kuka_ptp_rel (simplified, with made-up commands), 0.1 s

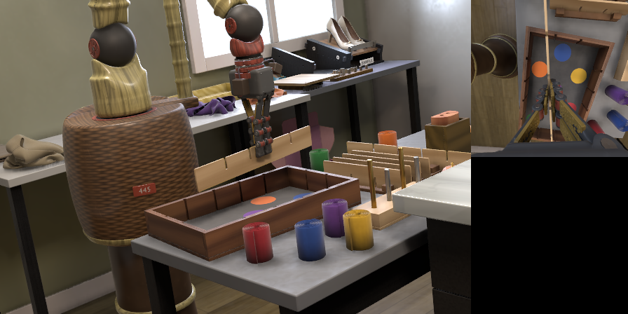R joints -25 9 46 83 0 42 84, 528 238 145, -1 0 -100, 86 52 -1, 3. Torso joints 283. Camera 2051 -202 498, -95 24 -23, 27 95 -14

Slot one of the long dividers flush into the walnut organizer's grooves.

PTP_REL {A1 1.41, A2 0.01, A3 0.35, A4 0.35, A5 -0.08, A6 -0.70, A7 1.63}
GRIP(0.0)
